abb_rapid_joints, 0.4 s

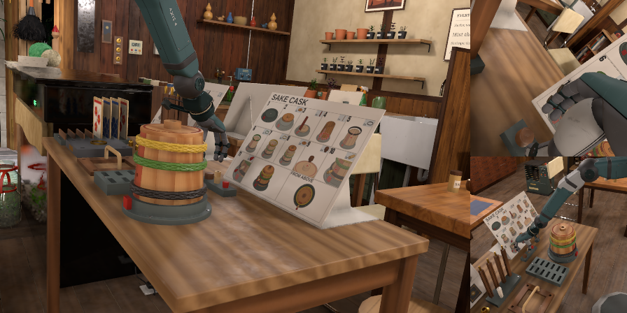R joints -37 87 59 -5 0, 602 430 77, 3 2 -100, 79 61 3, 47, tips 15 16 124, 22 78 125, 4 77 126. Torso joints 890. Base. Camera 360 -691 323, 26 94 -20, 96 -25 9
MoveAbsJ [-37.2,86.9,58.9,-4.7,-0.2], vmax, fine, tool0;
g_MoveTo 46.6;
Set_thumb [15.4,16.0,124.4];
Set_index [21.6,77.6,125.4];
Set_middle [4.1,77.5,125.6];
Set_torso [889.6];
Set_base [0.0,0.0,0.0];

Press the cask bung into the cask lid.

MoveAbsJ [-37.2,93.1,51.7,-3.8,-0.2], vmax, fine, tool0;
g_MoveTo 46.7;
Set_thumb [15.3,16.0,124.4];
Set_index [21.6,78.0,125.3];
Set_middle [4.0,77.4,125.6];
